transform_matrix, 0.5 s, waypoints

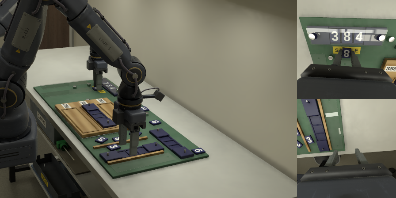R 349 -395 106, 0 0 -100, 0 -100 0, 56. L 549 290 25, 0 0 -100, -6 -100 0, 27. Base. Camera -213 -1474 726, 46 81 -36, 88 -48 6
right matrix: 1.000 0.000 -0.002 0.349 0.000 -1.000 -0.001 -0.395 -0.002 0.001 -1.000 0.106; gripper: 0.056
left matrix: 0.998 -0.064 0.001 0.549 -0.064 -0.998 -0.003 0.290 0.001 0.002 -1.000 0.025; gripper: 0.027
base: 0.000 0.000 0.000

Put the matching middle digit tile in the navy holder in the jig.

right matrix: 1.000 0.000 -0.002 0.349 0.000 -1.000 0.000 -0.395 -0.002 0.000 -1.000 0.106
left matrix: 0.987 -0.159 -0.001 0.547 -0.159 -0.987 -0.002 0.285 0.000 0.002 -1.000 0.046; gripper: 0.000
